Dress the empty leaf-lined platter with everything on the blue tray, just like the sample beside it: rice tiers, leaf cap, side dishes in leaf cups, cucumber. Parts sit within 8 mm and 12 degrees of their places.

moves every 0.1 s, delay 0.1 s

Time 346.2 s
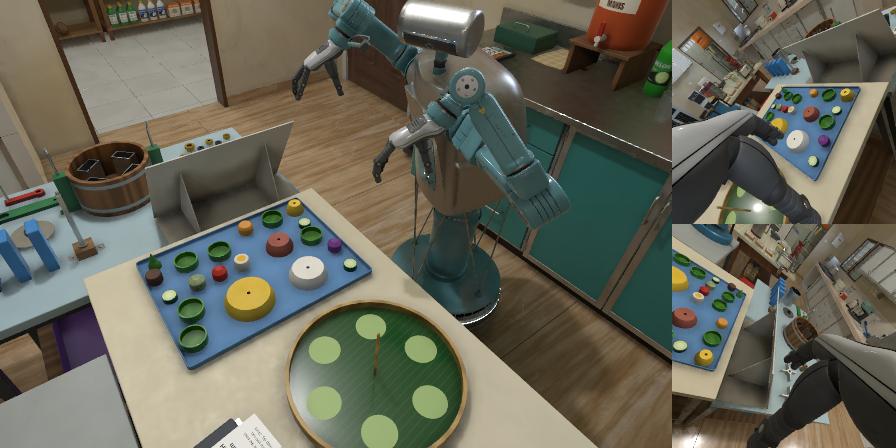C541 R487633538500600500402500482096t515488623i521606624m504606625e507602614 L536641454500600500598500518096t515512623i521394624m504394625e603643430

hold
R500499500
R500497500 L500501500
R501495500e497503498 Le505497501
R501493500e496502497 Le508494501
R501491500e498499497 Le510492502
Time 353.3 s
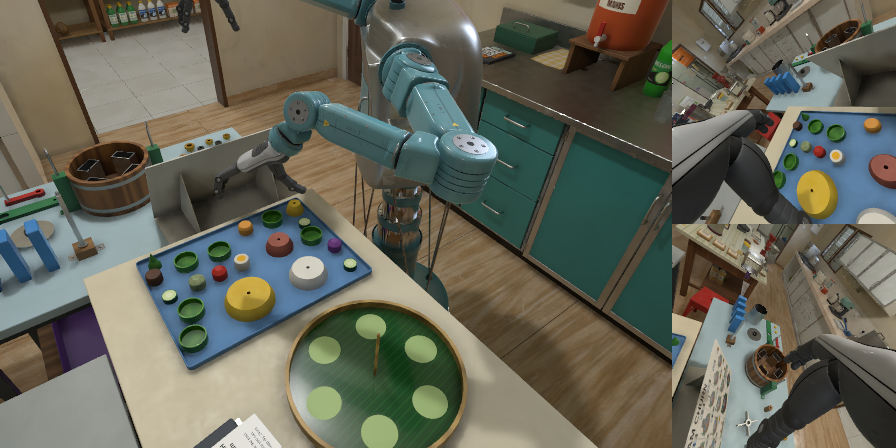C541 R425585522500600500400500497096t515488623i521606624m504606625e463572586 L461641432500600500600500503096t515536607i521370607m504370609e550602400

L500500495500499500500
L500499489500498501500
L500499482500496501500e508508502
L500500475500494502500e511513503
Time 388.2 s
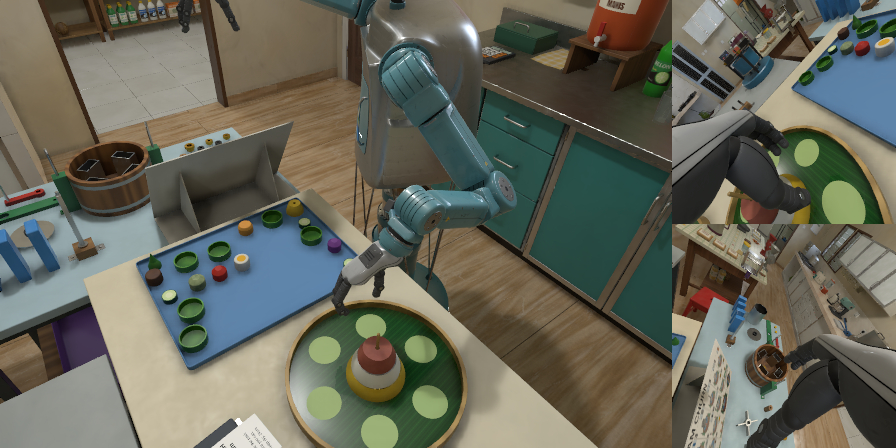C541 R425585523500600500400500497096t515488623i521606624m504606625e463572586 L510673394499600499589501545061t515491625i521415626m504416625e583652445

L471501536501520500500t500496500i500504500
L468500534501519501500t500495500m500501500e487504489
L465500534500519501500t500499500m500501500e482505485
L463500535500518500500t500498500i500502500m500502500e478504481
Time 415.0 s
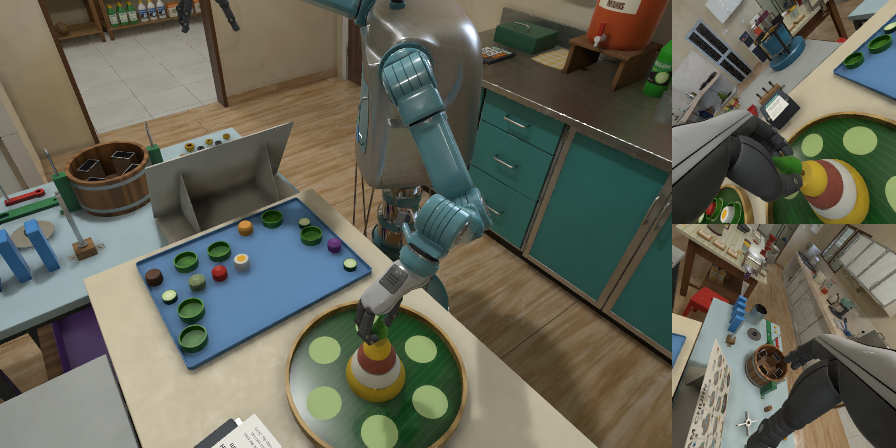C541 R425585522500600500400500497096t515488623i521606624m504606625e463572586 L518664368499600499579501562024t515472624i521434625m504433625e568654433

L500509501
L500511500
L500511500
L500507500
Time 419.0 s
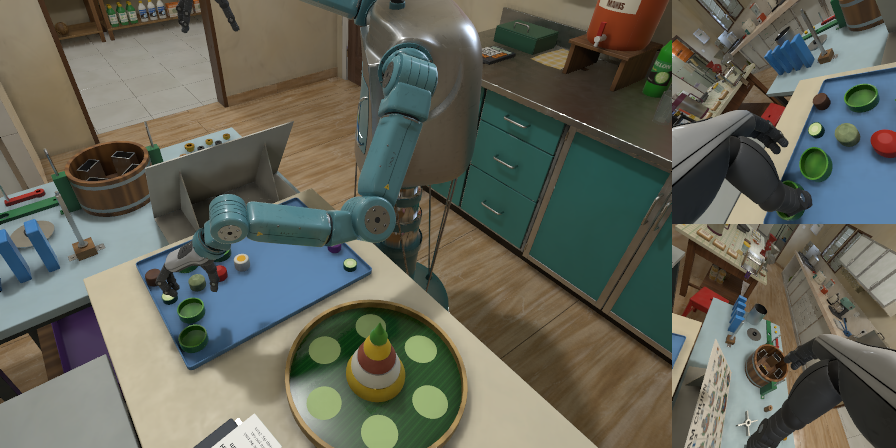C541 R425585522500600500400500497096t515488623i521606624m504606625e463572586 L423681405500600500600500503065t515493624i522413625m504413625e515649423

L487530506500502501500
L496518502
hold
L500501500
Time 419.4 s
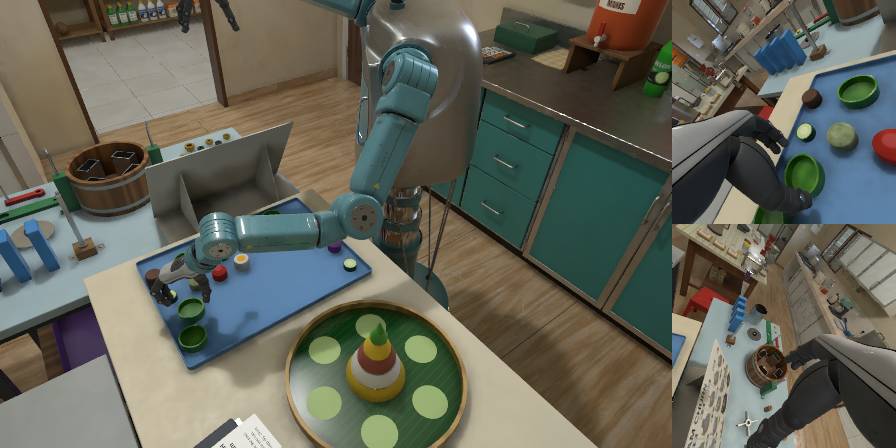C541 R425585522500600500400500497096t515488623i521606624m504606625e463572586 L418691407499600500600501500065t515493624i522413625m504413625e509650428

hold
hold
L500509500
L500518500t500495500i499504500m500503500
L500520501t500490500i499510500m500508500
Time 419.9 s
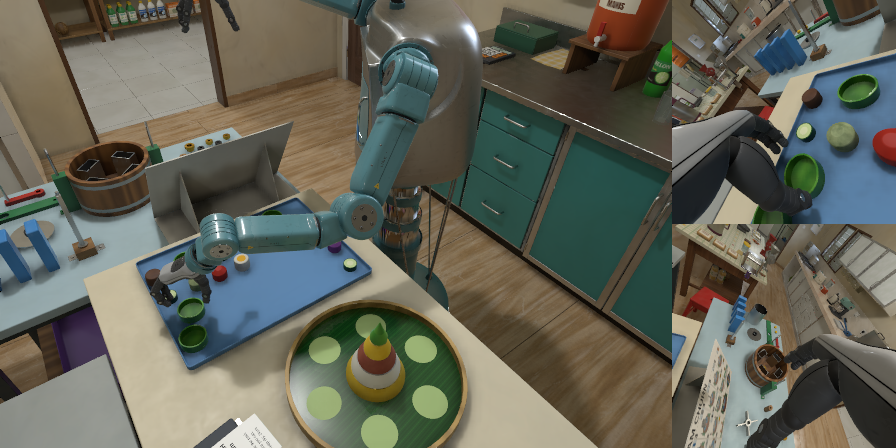C541 R425585522500600500400500497096t515488623i521606624m504606625e463572586 L418692407499600500600501500065t515493624i522413625m504413625e509651428

L500516501t500498500i500504500m500505500
L500509500t500495500i500503500m500501500
Lt500491499i500504500m499500500
Lt500489499i500506500m500502500
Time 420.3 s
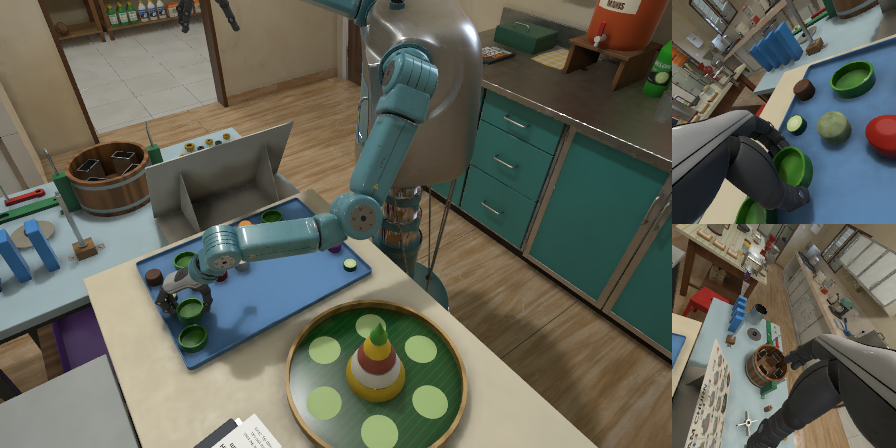C541 R425585523500600500400500497096t515488623i521606624m504606625e463572586 L418699407499600500600501500055t515488624i521419625m504418625e509652430

L500498500i500506500
L501490500t501490499i500509499m500505499
L502479498
L510466493500498500500
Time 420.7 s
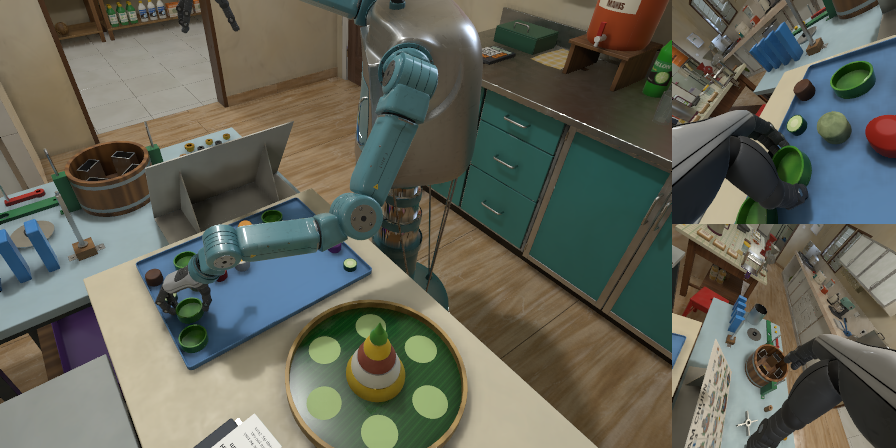C541 R425585522500600500400500497096t515488623i521606624m504606625e463572586 L418697407499600500600501500052t515486624i521420625m504418625e509652429

L518458487500496500500
L528459480500493500500
L535464475500491500500
L540470472500491499500
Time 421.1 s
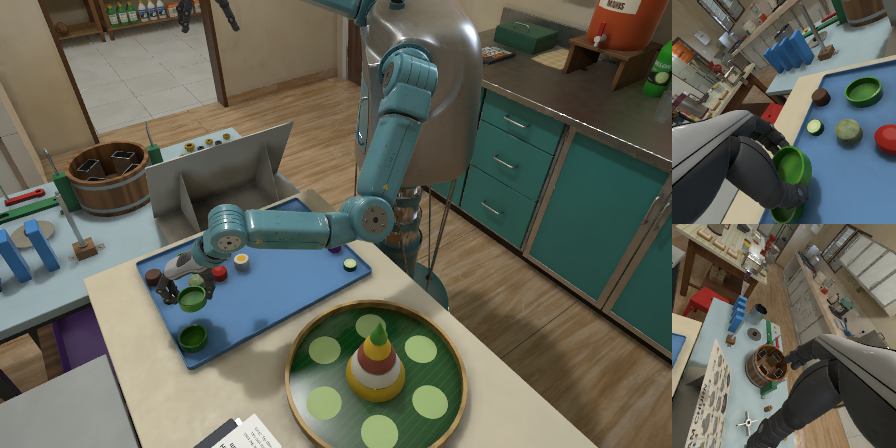C541 R425585522500600500400500497096t515488623i521606624m504606625e463572586 L425682402499600500600501506051t515486624i521420625m504419625e516650423

L542475470501490499500e530496488
L544480469501489500500e530498492
L545484468500489500500e530499494
L546487467500489499500
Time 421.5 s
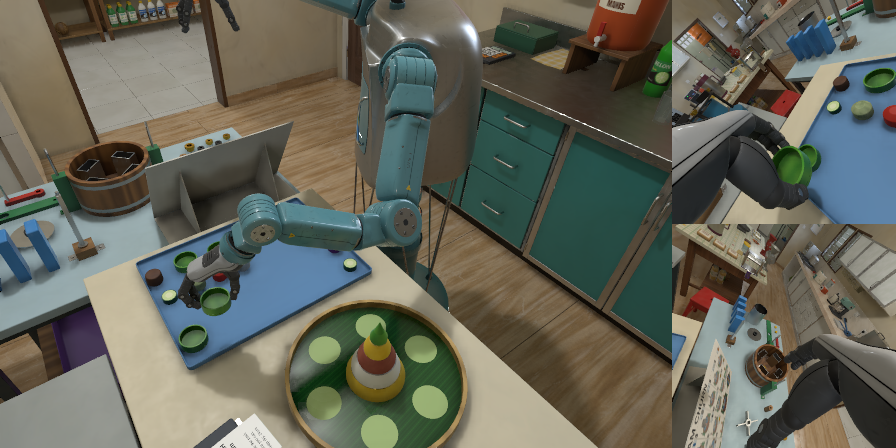C541 R425585522500600500400500497096t515488623i521606624m504606625e463572586 L442671390498600500598501521051t515486624i521420625m504419625e529648418

L546490467500489499500
L546493467500489499500
L546496467500489499500
L547498467500488499500
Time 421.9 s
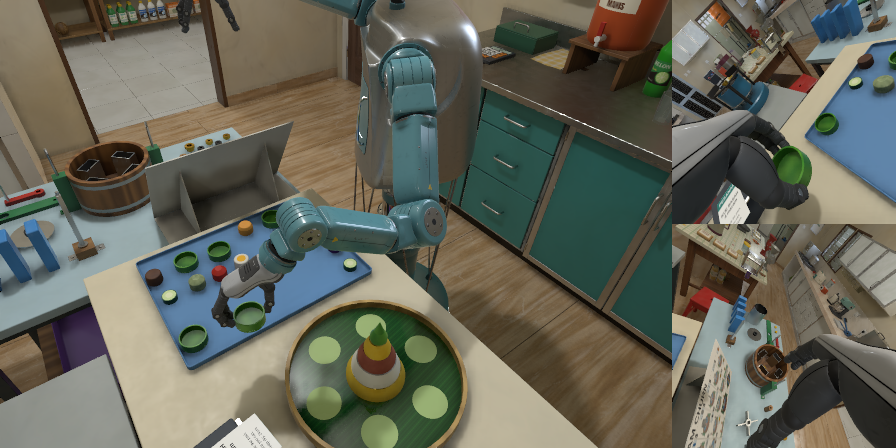C541 R425585522500600500400500497096t515488623i521606624m504606625e463572586 L461666376499600500593501536051t515486624i521420625m504419625e540648417

L547499467499488500500
L548500468499489500500
L549501470500489499500
L551502474500488499500
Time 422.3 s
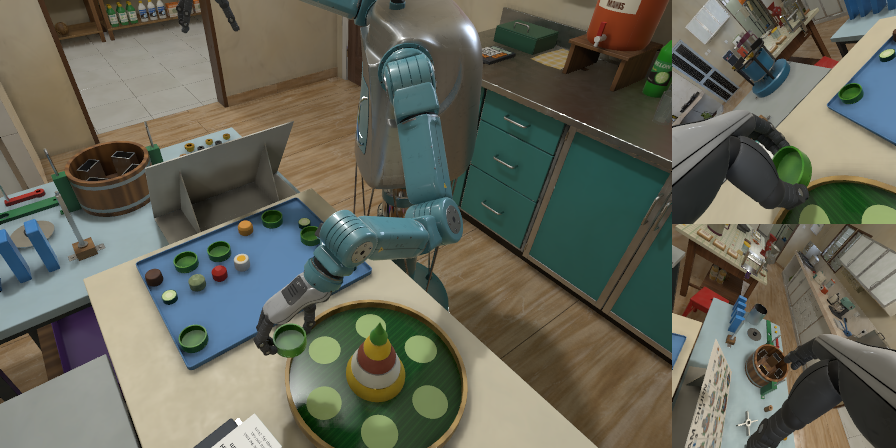C541 R425585522500600500400500497096t515488623i521606624m504606625e463572586 L481666363498600499586502551051t515486624i521420625m504419625e549648419

L552503477500488499500
L554505481500489499500
L555508485500489500500
L555512490499489500500
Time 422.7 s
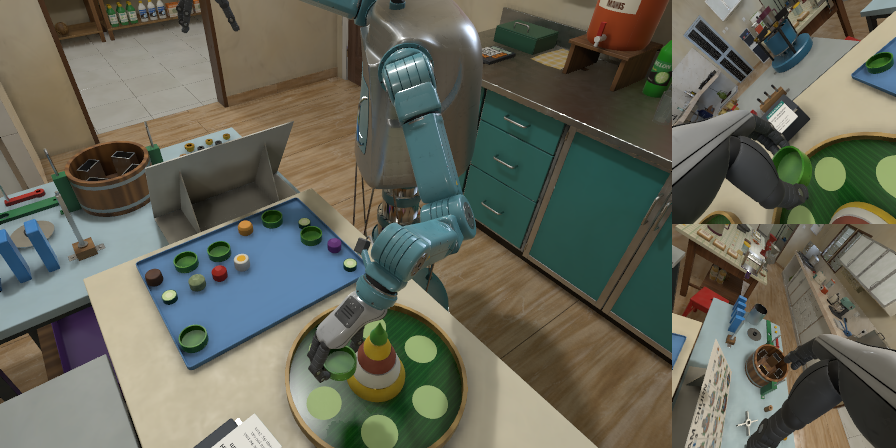C541 R425585522500600500400500497096t515488623i521606624m504606625e463572586 L503667353499600500577501564051t515486624i521420625m504419625e557649422

L554515495499489499500
L553519500500489499500
L551524503500489500500
L546532505500491500500
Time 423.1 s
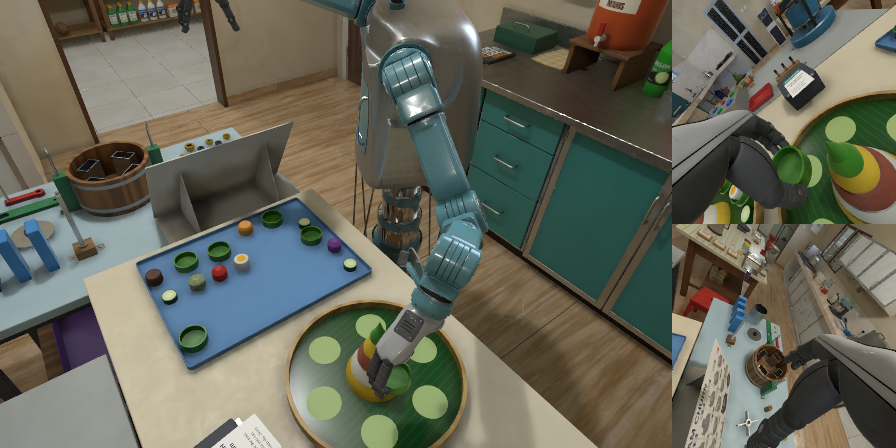C541 R425585522500600500400500497096t515488623i521606624m504606625e463572586 L526673351499600499566501575051t515486624i521420625m504419625e565652429

L538536506500492499500
L525534505500495499500
L512528503
L504517502500499500500
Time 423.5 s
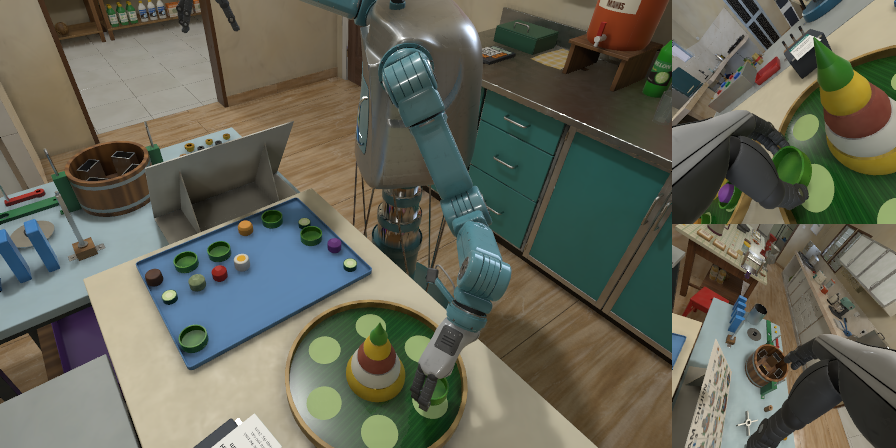C541 R425585522500600500400500497096t515488623i521606624m504606625e463572586 L542687353499600499557501582051t515486624i521420625m504419625e570657439

hold
hold
hold
L499508502
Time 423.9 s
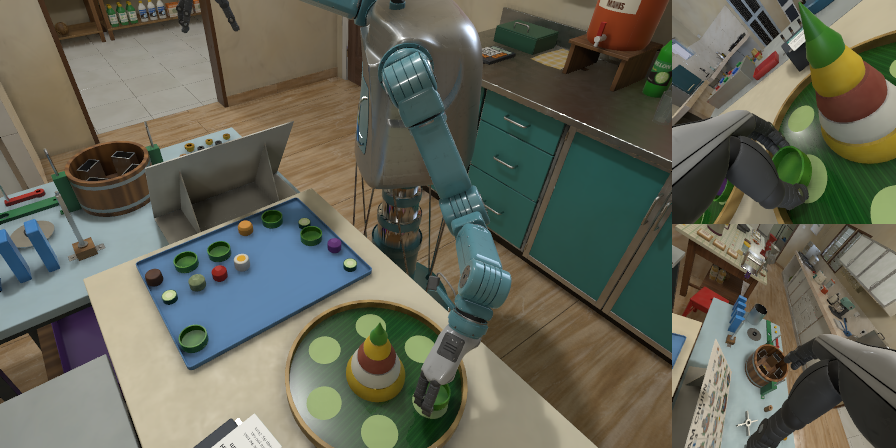C541 R425585522500600500400500497096t515488623i521606624m504606625e463572586 L543691353499600499556501583051t515486624i521420625m504419625e570658441

L499515503
L499517503
L500514501t501492500i499506500m501502500
L500509500t500497500i500502500m500501500
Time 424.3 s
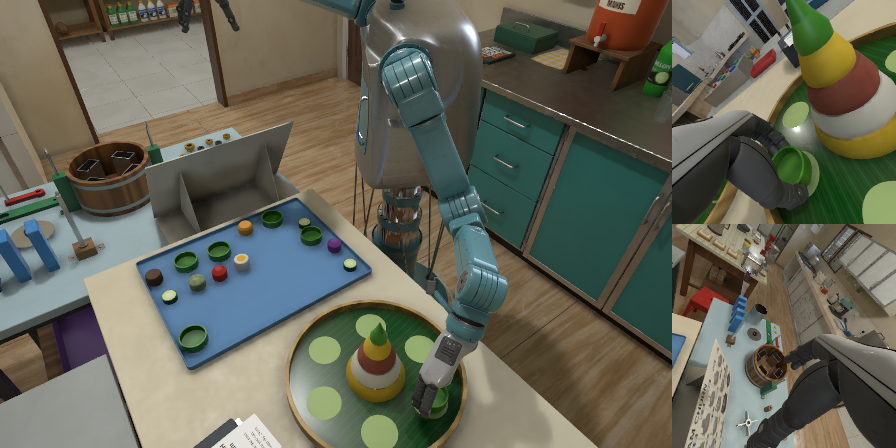C541 R425585522500600500400500497096t515488623i521606624m504606625e463572586 L542695354499600499556501583051t515486624i521420625m504419625e569659442

L500505500t500501500i500499500m500499500
Li500499500m500499500
Lt500502500i500498500m500498500
L500500500t500502500i500498500m500497500
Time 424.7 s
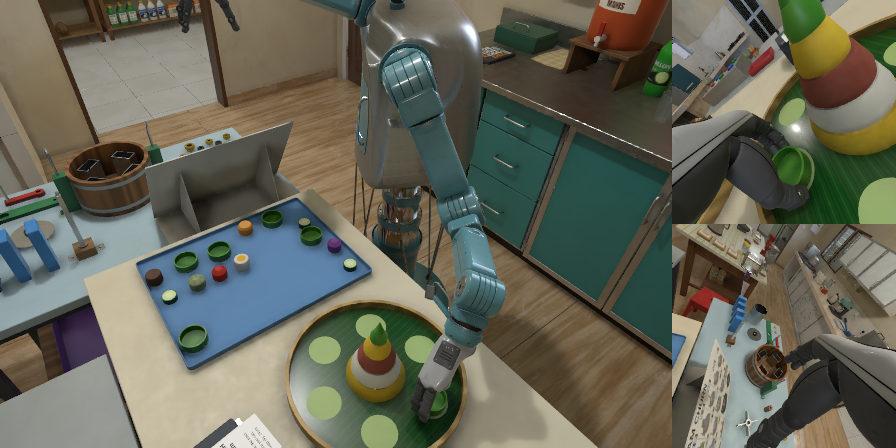C541 R425585522500600500400500497096t515488623i521606624m504606625e463572586 L542698354499600499556501583055t515488624i521419625m504417625e569660443

Lt500504500i500496500m500496500
Lm500498500
hold
L500494500
L500483501e500498498
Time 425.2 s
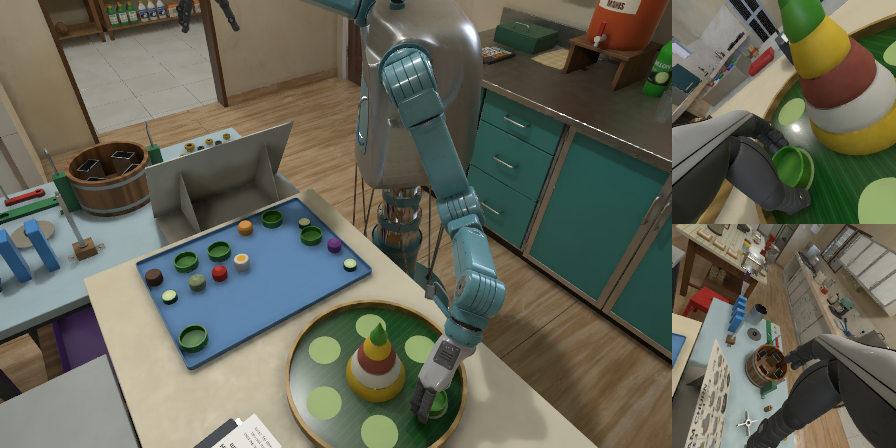C541 R425585522500600500400500497096t515488623i521606624m504606625e463572586 L542698354499600499556501583062t515491624i521415625m504414625e569660443

L501476512500502500500
L502476530500506500500
L502483545500509500500t500502500i500498500m500499500
L499491553500511500500
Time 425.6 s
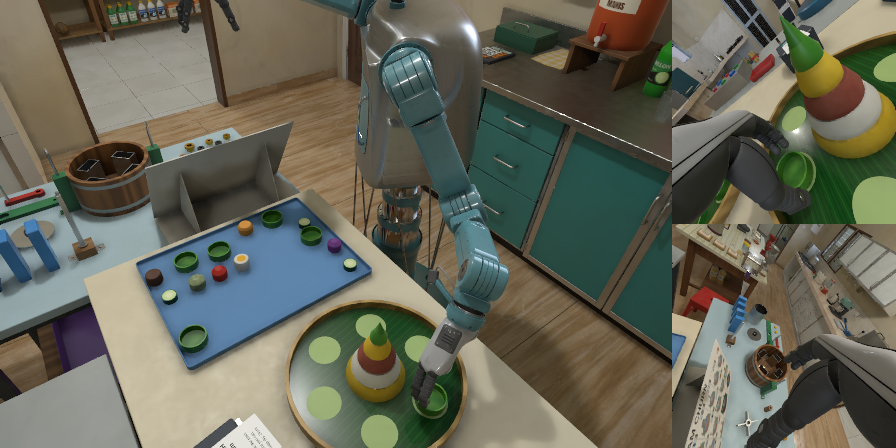C541 R425585522500600500400500497096t515488623i521606624m504606625e463572586 L543690360499600499559501581062t515492624i521415625m504414625e571660446

L494498556501511500500i500499500
L489501556501512500500e506507541
L481501552501512500500
L472501548501512500500
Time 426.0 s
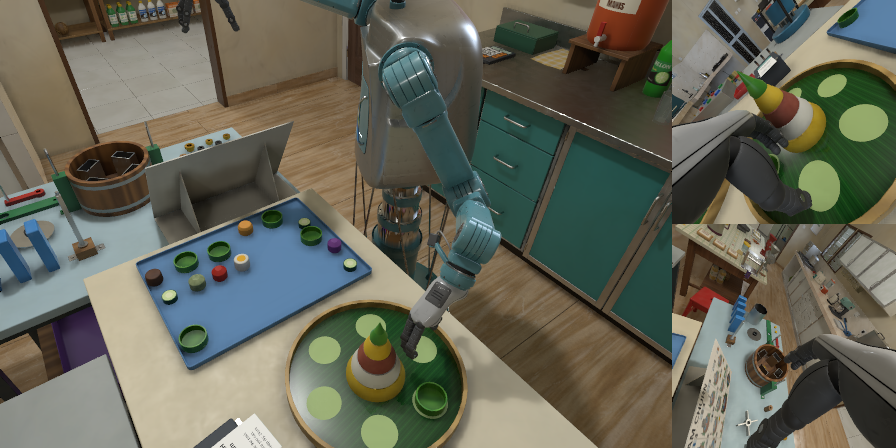C541 R425585522500600500400500497096t515488623i521606624m504606625e463572586 L541688382500600499571501571065t515493624i521413625m504414625e576663463

L463500543501513500500e508497520
L457500537501513501500e515491508
L454501532501513501500e508495499
L451501529501512501500
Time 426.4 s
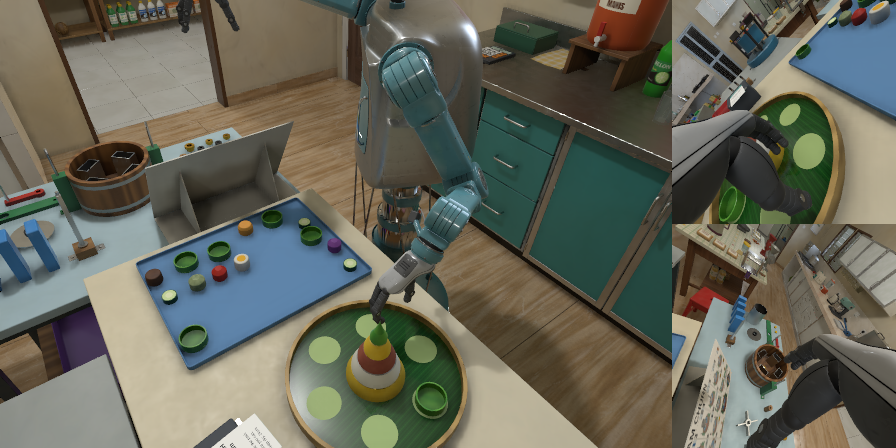C541 R425585523500600500400500497096t515488623i521606624m504606625e463572586 L526687400500600499582501557065t515493624i521413625m504414625e579662472

L448500526500512500500
L448500524500512500500
L449500523500511501500e487504478
L449499523501511501500e495497467
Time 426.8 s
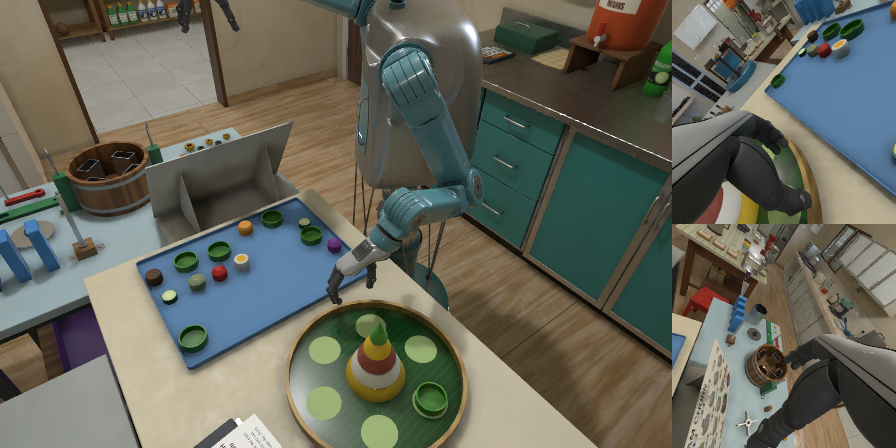C541 R425585523500600500400500497096t515488623i521606624m504606625e463572586 L505688411500600499591500542065t515493624i521413625m504414625e573665468

L450500525501511500500e495494460
L451501527500510500500e483500467
L451501529500510501500
L451500529501511501500
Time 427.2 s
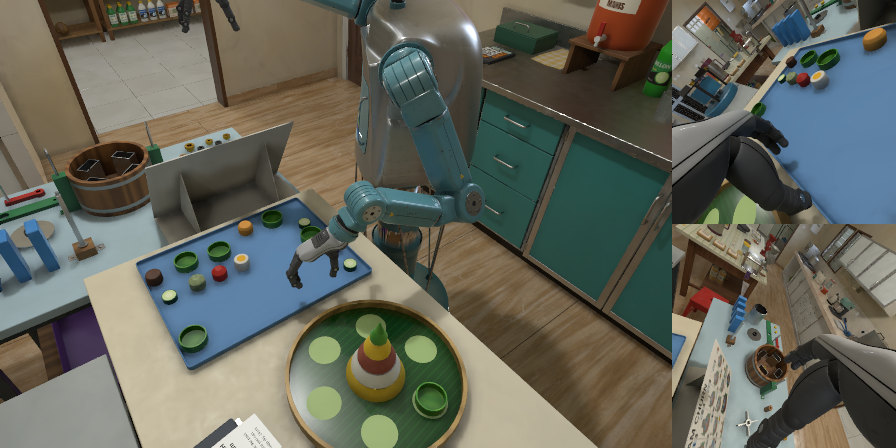C541 R425585522500600500400500497096t515488623i521606624m504606625e463572586 L487688420500600500596500529065t515493624i521413625m504414625e569664454

L451499529501511501500
L451499528500511501500
L451500528500511500500
L451500528500511500500e453504497
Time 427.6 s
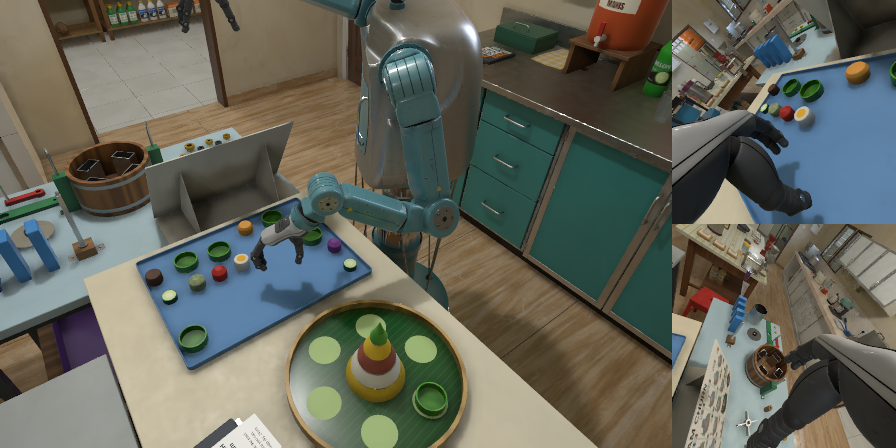C541 R425585522500600500400500497096t515488623i521606624m504606625e463572586 L464688433499600500599501513065t515493624i521413625m504414625e553668448

L451500527500511501500
L451500527500511501500
L451500526500511501500
L451500525501511501500
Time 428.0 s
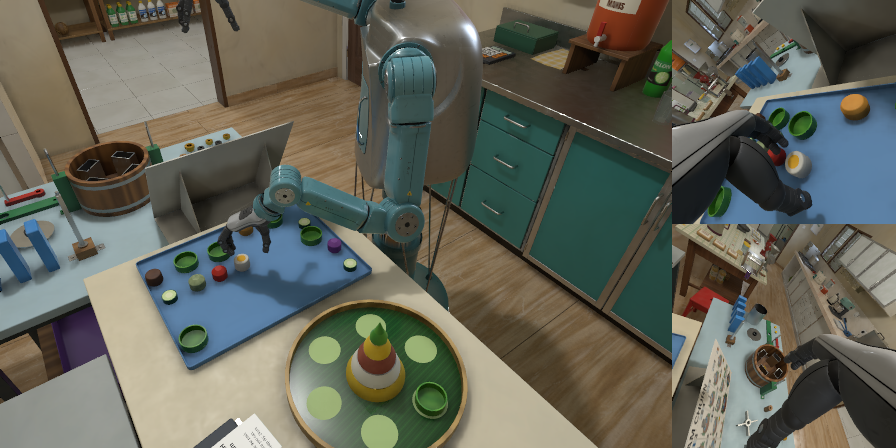C541 R425585522500600500400500497096t515488623i521606624m504606625e463572586 L444688444500600500600500497065t515493624i521413625m504414625e533669447

L457504521501509500500
L469509515500506500500
L482509509500504501500
L492505504
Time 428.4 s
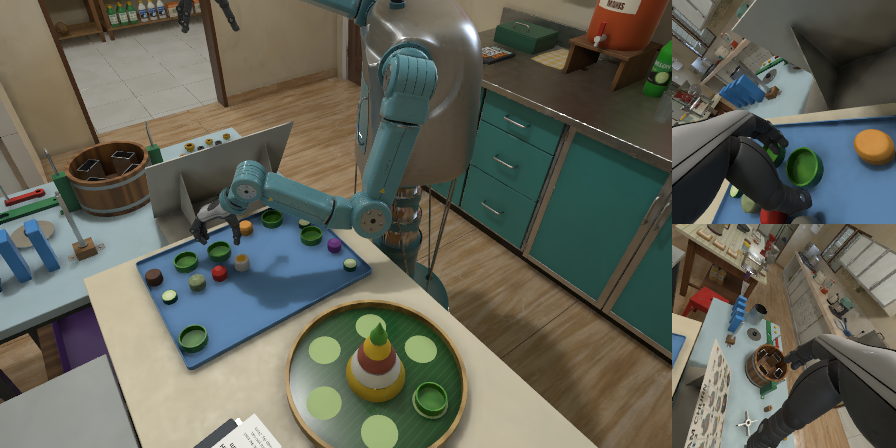C541 R425585522500600500400500497096t515488623i521606624m504606625e463572586 L426690453500600500599500484065t515493624i521413625m504413625e517666448

L498501501
hold
hold
hold
L500509500
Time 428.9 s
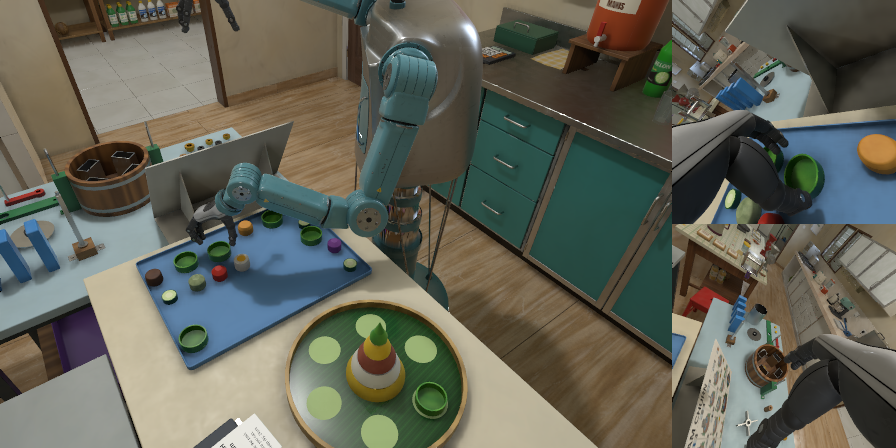C541 R425585522500600500400500497096t515488623i521606624m504606625e463572586 L424691454499600500598501482065t515493624i521413625m504413625e516666449

L500518500t500497500i500503500m500503500
L500520500t500491500i500509500m500508500
L500516499t500498500i500501500m500501500
L500509500t500495500i500503500m500501500
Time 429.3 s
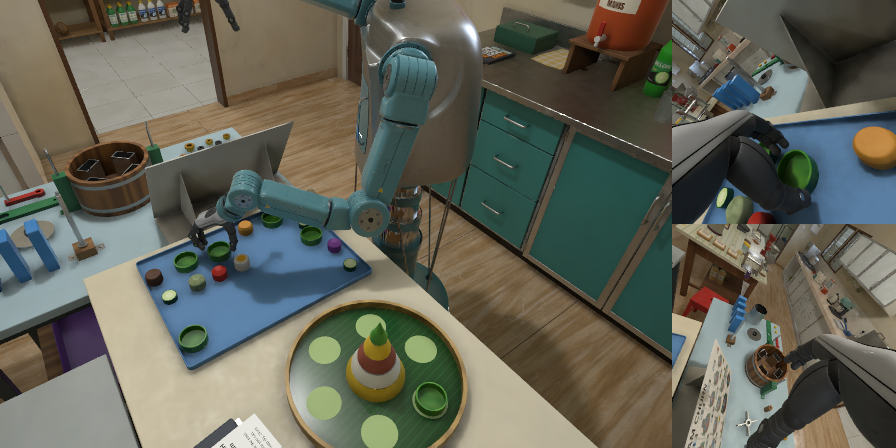C541 R425585522500600500400500497096t515488623i521606624m504606625e463572586 L424696454499600500598501482058t515490624i521417625m504417625e517667450

L500504500t501491500i500505500m500502500
Lt501489499i500507500m500504500
L500498500
L501490499t500490499i499508500m500505500
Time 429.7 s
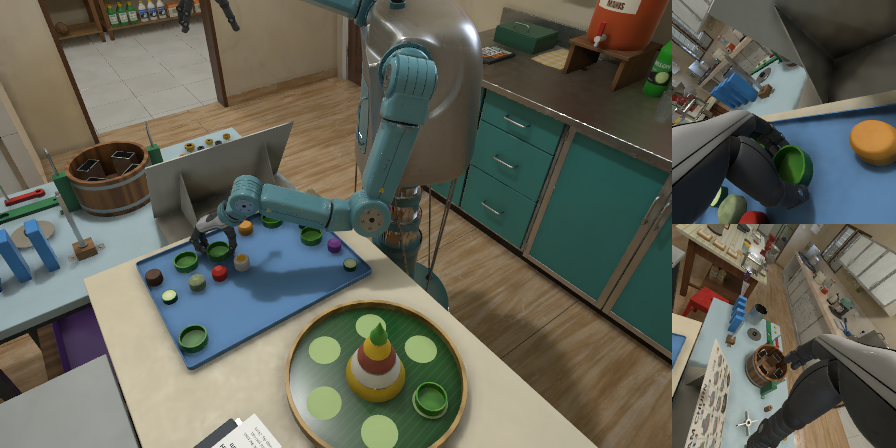C541 R425585522500600500400500497096t515488623i521606624m504606625e463572586 L424699454499600500598501482052t515486625i522419625m504418625e517667450

L503480496500499500500i499508499
L509471486500497500500t500490499m500505499e501498493
L517467475500496500500
L525472466500495500500
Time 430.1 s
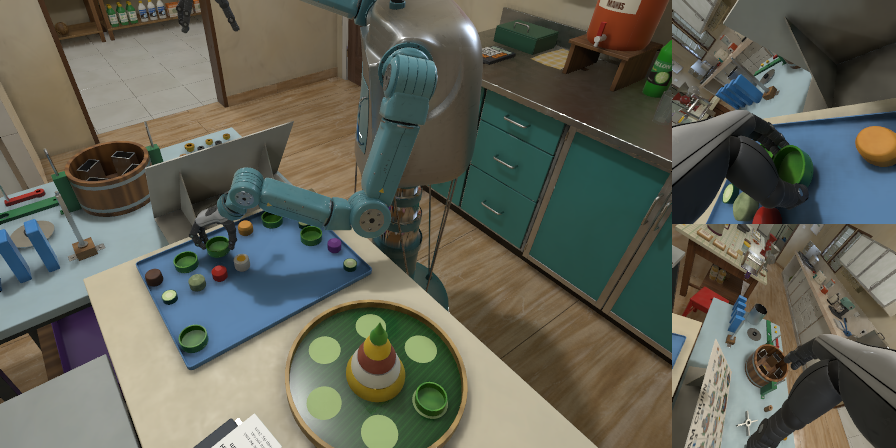C541 R425585523500600500400500497096t515488623i521606624m504606625e463572586 L426691451499600500599501484051t515486624i521420625m504419625e517666448

L529479460500494500500
L532486456500493499500
L532491455500493499500
L533496454500493499500
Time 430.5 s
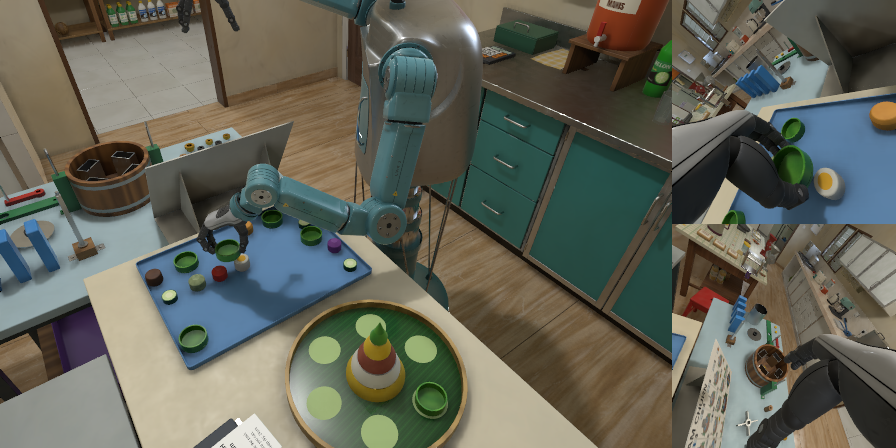C541 R425585522500600500400500497096t515488623i521606624m504606625e463572586 L437682436499600500600501493051t515486624i521420625m504419625e526665440

L533498454500493500500e526497490
L533500454500493500500
L532500454500493500500
L532500454500493499500
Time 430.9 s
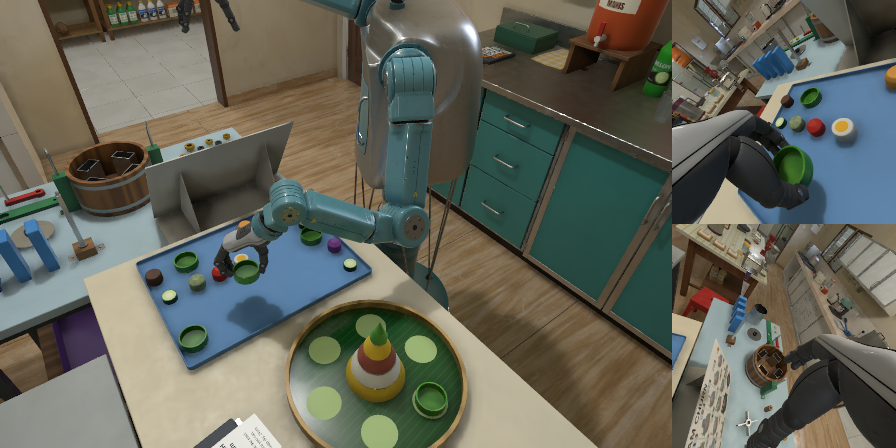C541 R425585522500600500400500497096t515488623i521606624m504606625e463572586 L451681417499600500600501503051t515486624i521420625m504419625e537663436

L533500454500493499500
L533500454499493500500
L533500455499493500500
L533501455500493499500
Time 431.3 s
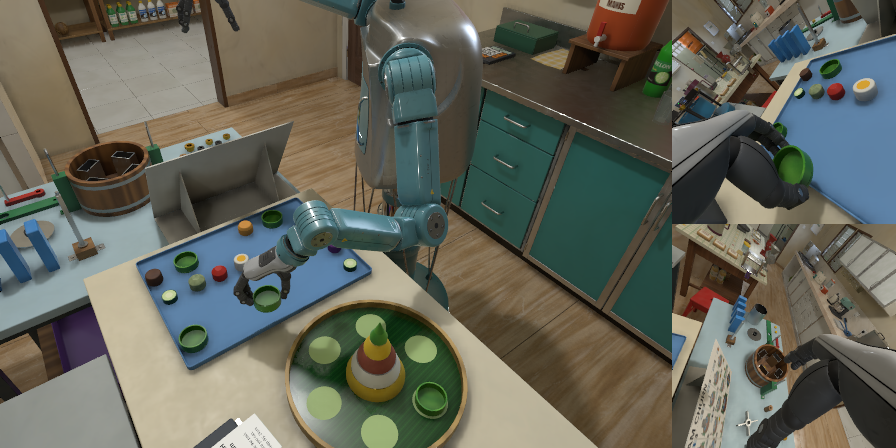C541 R425585522500600500400500497096t515488623i521606624m504606625e463572586 L465681398499600500599501513051t515486624i521420625m504419625e546660432

L532501454500493499500e509493492
L533500454499493500500
L533500455499493500500
L534499456500493500500
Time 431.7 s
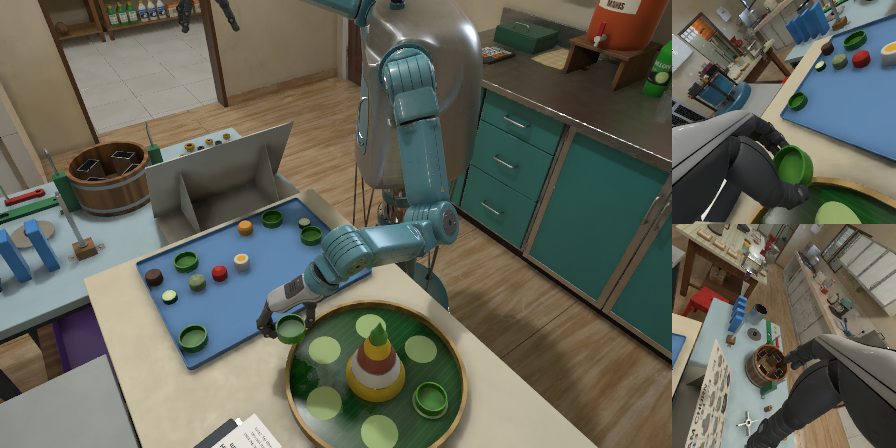C541 R425585522500600500400500497096t515488623i521606624m504606625e463572586 L477681381499600500598501521051t515486624i521420625m504419625e550657429

L536500456500493499500
L537500457499493499500
L538501459499493499500
L539502461500493500500
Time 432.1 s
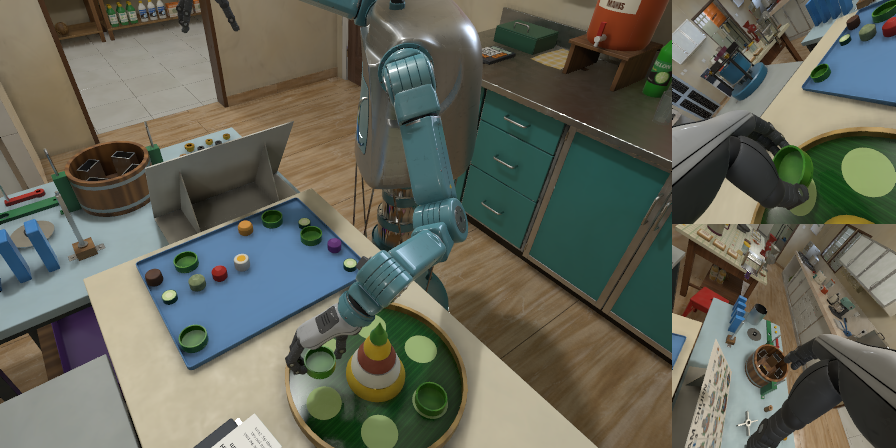C541 R425585522500600500400500497096t515488623i521606624m504606625e463572586 L494681360499600500595501532051t515486624i521420625m504419625e553652423

L540504462500493500500
L540511465499493500500
L537517470499493499500
L528521480
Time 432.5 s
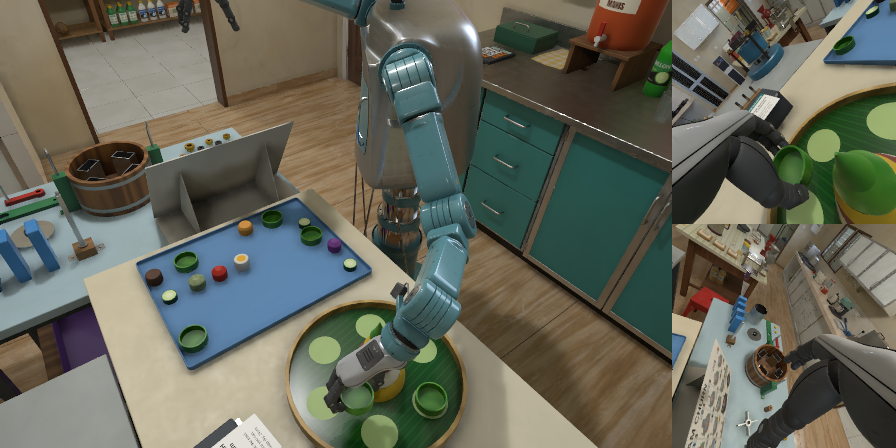C541 R425585522500600500400500497096t515488623i521606624m504606625e463572586 L510683345498600500591502541051t515486624i521420625m504419625e555646418

L517521488499497499500
L507514495
hold
hold
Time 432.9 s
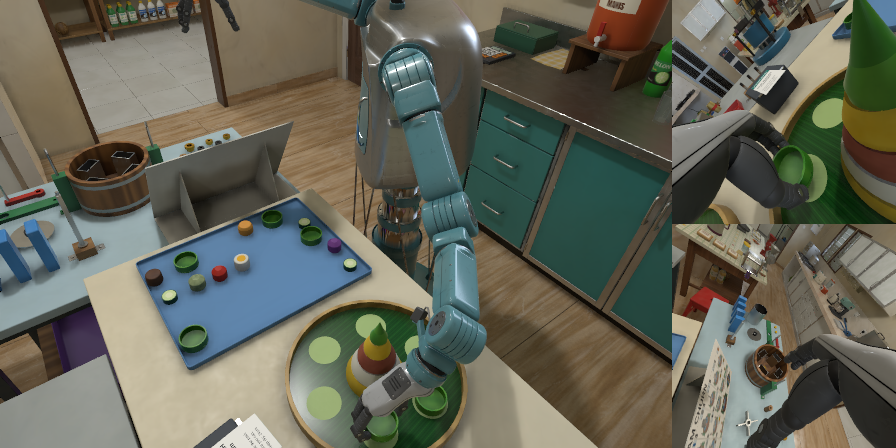C541 R425585522500600500400500497096t515488623i521606624m504606625e463572586 L518691339499600500589501546051t515486624i521420625m504419625e555644417

Lt499489499
L500501500
hold
hold
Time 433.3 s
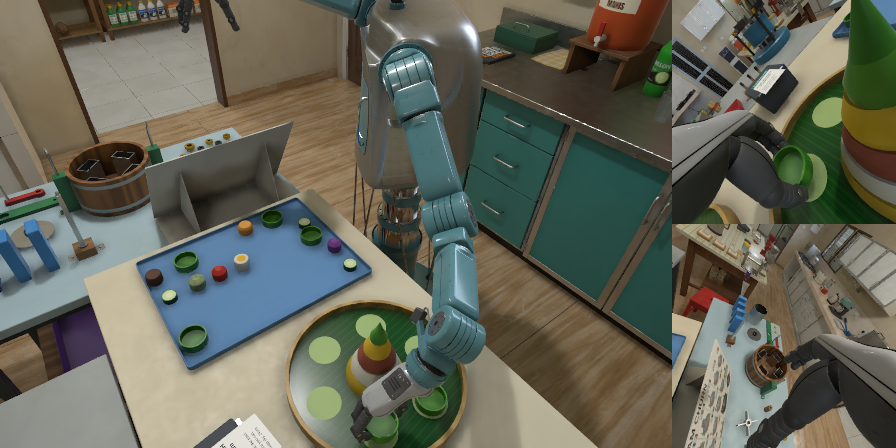C541 R425585522500600500400500497096t515488623i521606624m504606625e463572586 L518691339499600499589501546051t514486624i521420625m504419625e555644417

L500507501
L500515502
L500518501
L500514500t501492499i500505499m500503499
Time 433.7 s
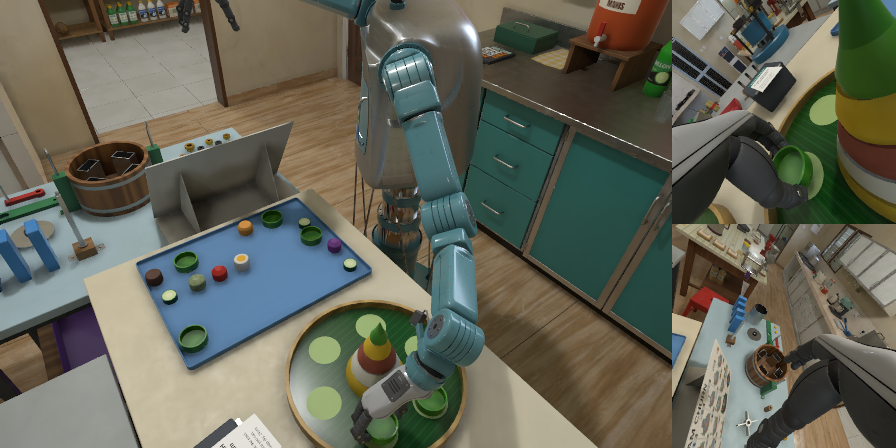C541 R425585522500600500400500497096t515488623i521606624m504606625e463572586 L518694339499600499589501545051t514486624i521420625m504419625e555645417

L500508500t500497500i500502500m500501500
L500504500t500501500i500499500m500499500
Lt500501500
Lt500502500i500498500m500498500
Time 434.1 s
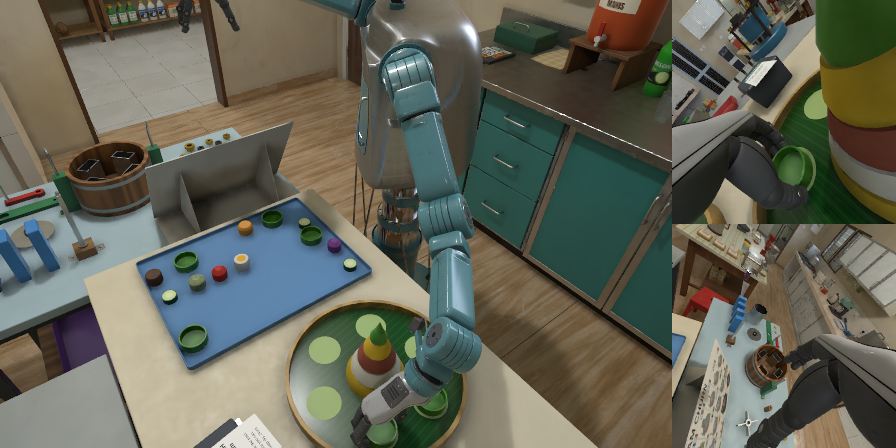C541 R425585522500600500400500497096t515488623i521606624m504606625e463572586 L518698339499600499589501546053t514488624i521420625m504419625e554645417

Lt500502500i500497500m500497500
Lt500504500i500496500m500496500
hold
Lt501502500i500498500
L499494501
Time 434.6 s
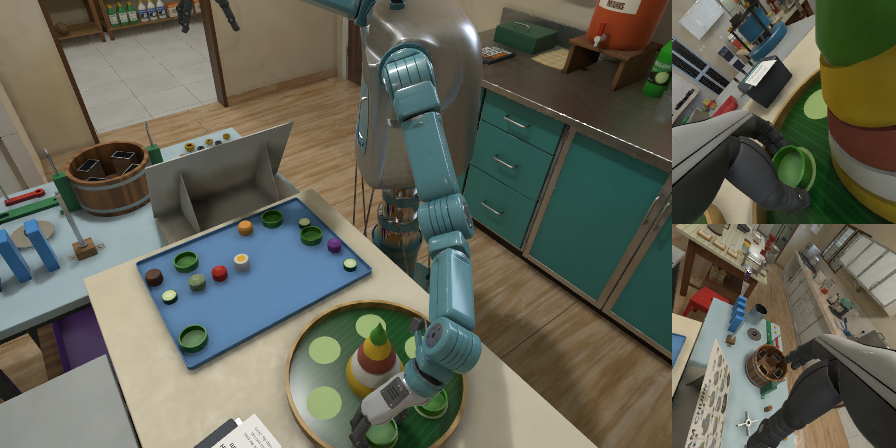C541 R425585522500600500400500497096t515488623i521606624m504606625e463572586 L518698339499600499589501546062t514492624i521415625m504414625e554645417

L497484502500501500500
L488475507
L475470514500503500500
L464473523501504500500t501501500i500499500m501499500
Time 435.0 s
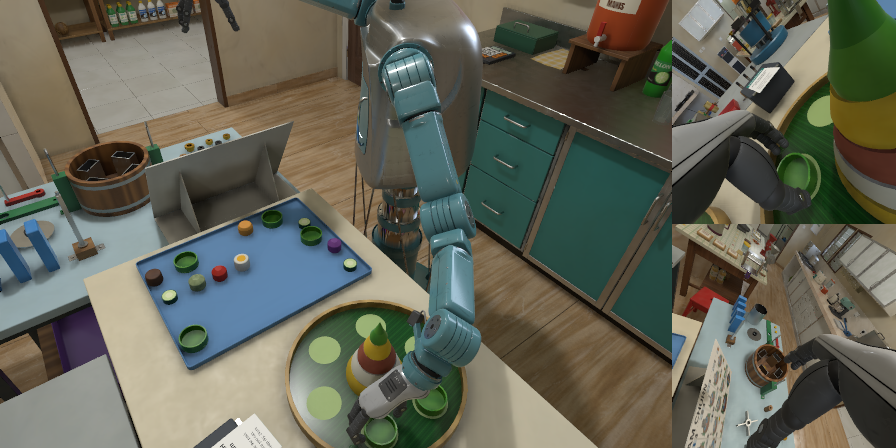C541 R425585522500600500400500497096t515488623i521606624m504606625e463572586 L516692340499600499589501545063t515492624i521415625m504414625e555646418

L459480529501504501500
L458488535500504501500i500499500m500499500
L460494539500505500500t500501500
L463497543501505500500
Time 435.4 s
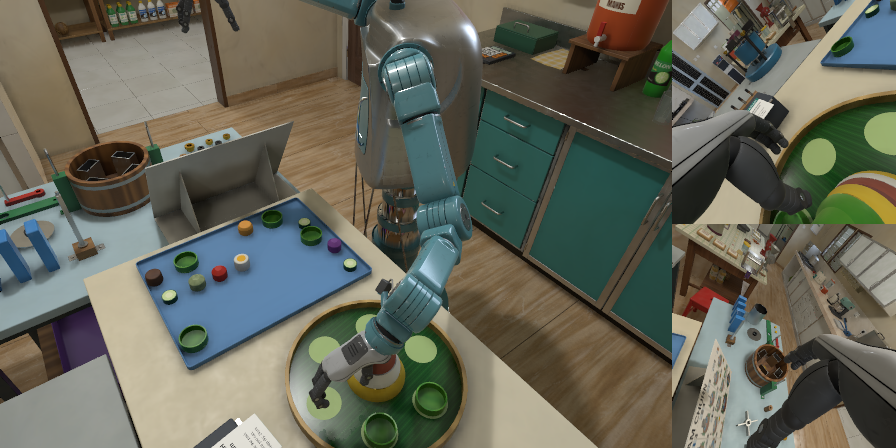C541 R425585522500600500400500497096t515488623i521606624m504606625e463572586 L500683352499600499592501540064t515493624i521414625m504413625e554650421

L467499546501505501500e495517518
L471500548500505501500e496518520
L474500551500505500500
L478500552501505500500
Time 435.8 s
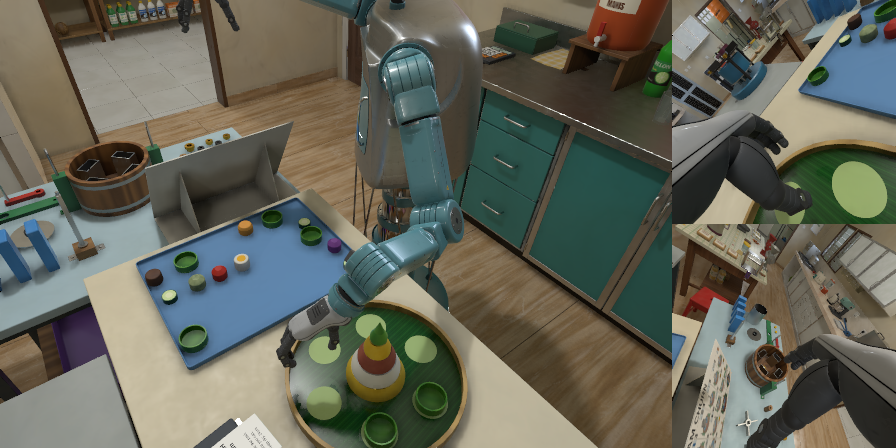C541 R425585522500600500400500497096t515488623i521606624m504606625e463572586 L486683370499600499594501533065t515493625i521414625m504413625e552657429

L482500553501505501500
L484501554501505501500
L485500555501505500500
L486500555500505500500
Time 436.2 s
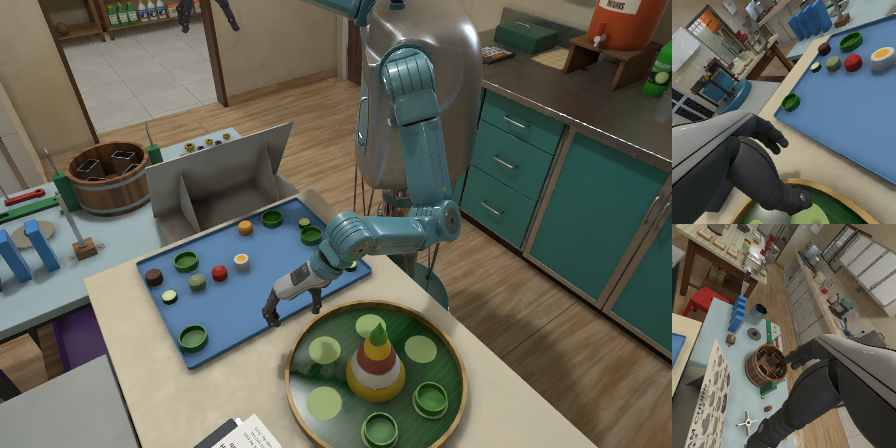C541 R425585522500600500400500497096t515488623i521606624m504606625e463572586 L478683393499600499596501527065t515493625i521414625m504413625e553663437

L487500555500505500500e499511523
L487500555501505500500
L487500555501505500500
L487500555501505500500
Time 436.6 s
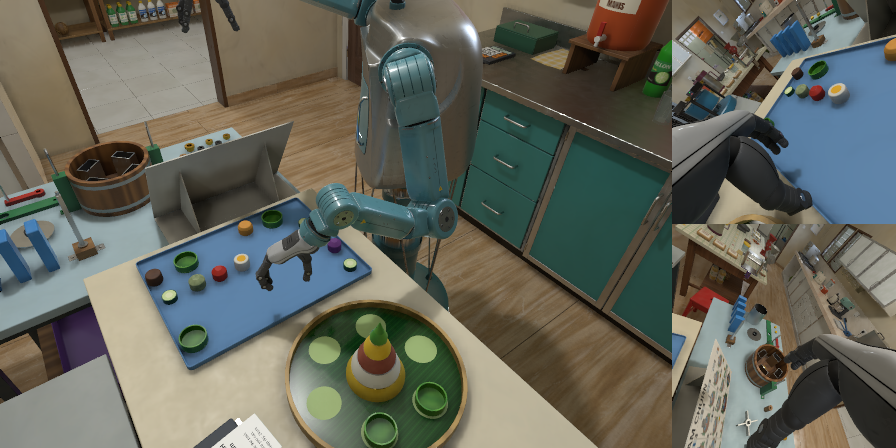C541 R425585522500600500400500497096t515488623i521606624m504606625e463572586 L472682415499600499598501520065t515493625i521414625m504413625e553667446

L487500556501505500500
L486500556500505500500
L486500555500505500500e493504510
L486500555501505500500e492503508
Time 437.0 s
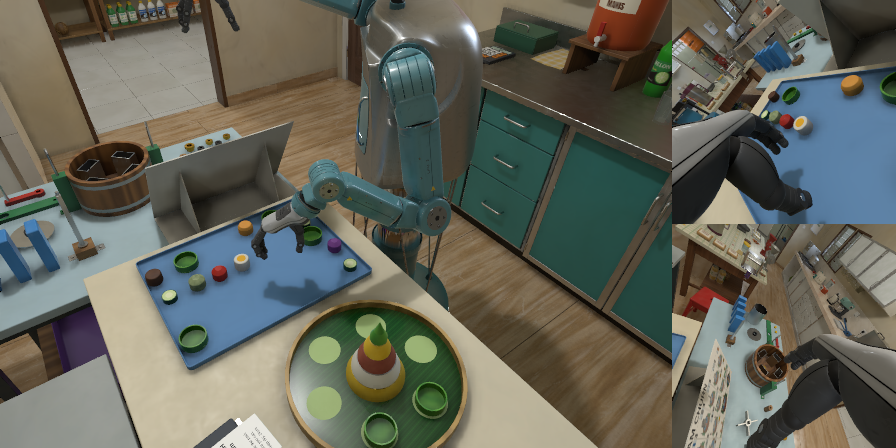C541 R425585522500600500400500497096t515488623i521606624m504606625e463572586 L466682439499600500599501513065t515493625i521414625m504413625e551670454

L487500555501505500500e489503504
L487500555501505500500e486503505
L487501555500505500500e483504509
L486506554500504500500e482503507
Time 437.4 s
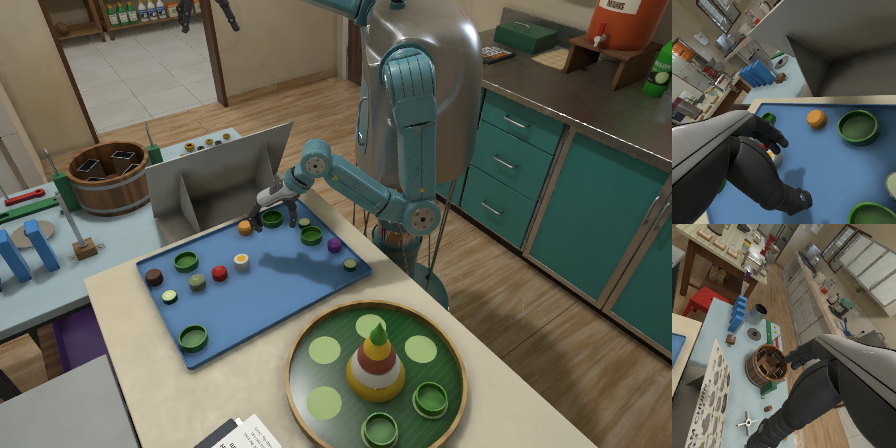C541 R425585522500600500400500497096t515488623i521606624m504606625e463572586 L461683461499600500600501506065t515493625i521414625m504413625e546671457

L487513552501504500500e485503507
L490518542501504501500e490501501
L494521528501503500500e498500498
L497517514e502500498
